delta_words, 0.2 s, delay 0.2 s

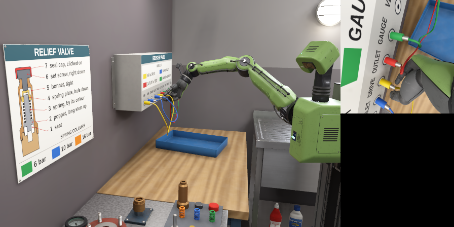R -24 264 1589, -67 29 -68, -11 87 47, 10, tips 16 29 124, 16 64 125, 6 44 71, -10 41 63. Base. Camera 599, 0 22 98, 100 -1 0

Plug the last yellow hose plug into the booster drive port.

R left 2 up 2 away 16 tipaway 2 open 5t500497500i499503501m500500502r500499503 B500500499
